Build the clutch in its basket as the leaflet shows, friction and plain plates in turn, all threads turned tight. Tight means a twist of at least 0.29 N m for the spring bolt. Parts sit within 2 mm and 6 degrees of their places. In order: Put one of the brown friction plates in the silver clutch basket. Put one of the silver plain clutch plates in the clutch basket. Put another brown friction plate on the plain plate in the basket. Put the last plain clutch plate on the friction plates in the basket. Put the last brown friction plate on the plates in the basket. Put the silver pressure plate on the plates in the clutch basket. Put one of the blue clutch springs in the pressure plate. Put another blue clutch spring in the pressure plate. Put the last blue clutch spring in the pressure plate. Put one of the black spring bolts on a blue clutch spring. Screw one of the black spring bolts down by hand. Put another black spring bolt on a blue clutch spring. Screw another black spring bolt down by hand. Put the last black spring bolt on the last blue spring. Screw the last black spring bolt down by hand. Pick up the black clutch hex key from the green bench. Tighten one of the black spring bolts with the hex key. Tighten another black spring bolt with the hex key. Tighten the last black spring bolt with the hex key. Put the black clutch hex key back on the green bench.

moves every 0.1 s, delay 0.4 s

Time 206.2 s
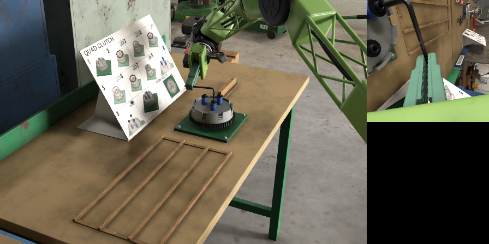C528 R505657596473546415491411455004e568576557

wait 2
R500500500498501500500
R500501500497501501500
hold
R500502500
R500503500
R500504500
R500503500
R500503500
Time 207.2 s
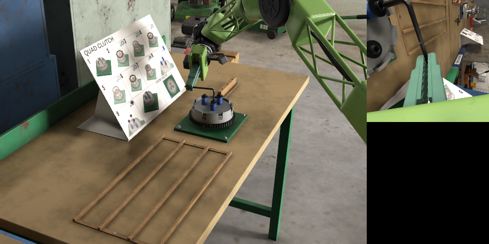C528 R505658596472543414491410457004e568577558

R500503500
hold
hold
R500500500
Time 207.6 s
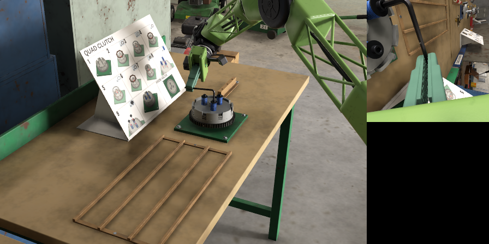C528 R505659596472543414491410458004e568578558

R500497500
R500495500
R500495500
R500497500
hold
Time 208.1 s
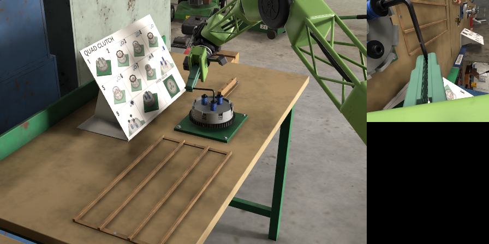C528 R505658596472543414491410457004e568577558

hold
hold
hold
hold
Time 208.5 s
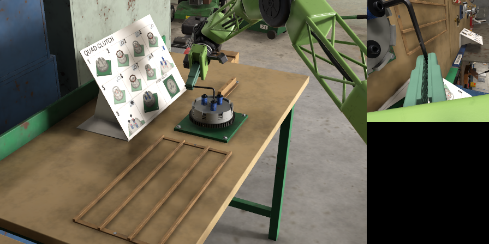C528 R505657596472543414491410457004e568577558

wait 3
R500500499499501500500
R501501499
R501502500
R500503500499500500500
R500503500
R500503500
R500503500
